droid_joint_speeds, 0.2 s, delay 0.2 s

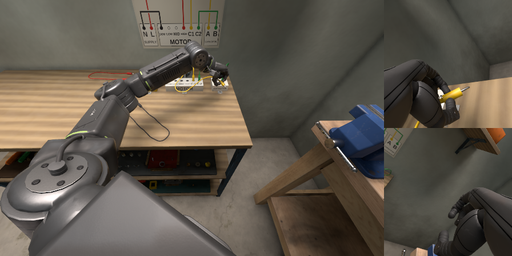R joints 139 55 -100 121 -99 66 -121, 483 -140 344, 37 10 -92, 89 24 39, 13, tips 14 21 90, 14 58 91, 5 37 62, -8 34 55, -18 33 50. L joints 70 48 -58 85 68 -56 14, 660 227 96, 18 -14 -97, -92 34 -22, 1, tips 15 -28 90, 16 -47 91, 5 -38 53, -8 -36 47, -18 -35 43. Torso joints 584. Base. Head 32 50. Camera 118 41 450, 54 34 -77, 53 -85 0

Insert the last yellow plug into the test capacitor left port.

[0.00, 0.00, 0.00, 0.00, 0.00, 0.00, 0.00, 0.83, 0.000, 0.000, 0.000, 0.000, 0.000, 0.000, 0.000, 0.000, 0.000, 0.000, 0.000, 0.000, 0.000, 0.000, 0.000, -0.01, -0.03, -0.04, -0.22, 0.07, 0.46, -1.11, 1.00, 0.002, -0.022, -0.021, 0.005, 0.015, -0.026, 0.000, 0.000, 0.000, 0.000, 0.000, 0.000, 0.000, 0.000, 0.000, 0.000, 0.000, 0.000, 0.00, 0.00, 0.00]
